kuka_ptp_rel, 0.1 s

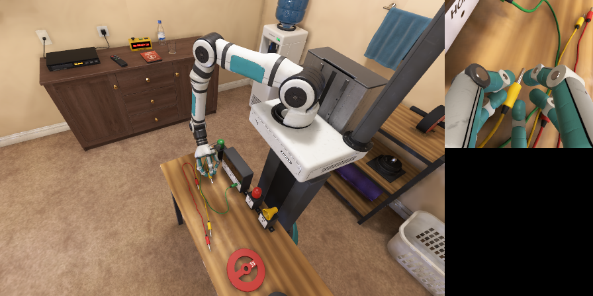R joints 57 80 96 34 53 -69, 298 -162 42, 3 76 -64, 94 -23 -23, 28, tips 0 -21 147, 20 -7 147, 12 17 147, -14 19 148, -22 -7 148. Torso joints 845. Base. Camera 555 425 931, -32 -60 -73, -91 41 6

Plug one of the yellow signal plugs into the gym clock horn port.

PTP_REL {A1 -1.49, A2 -0.61, A3 -0.03, A4 -2.22, A5 0.63, A6 0.12}
GRIP(27.4)
SET_ring({ring_x 0.3, ring_y -1.3, ring_z -0.4})
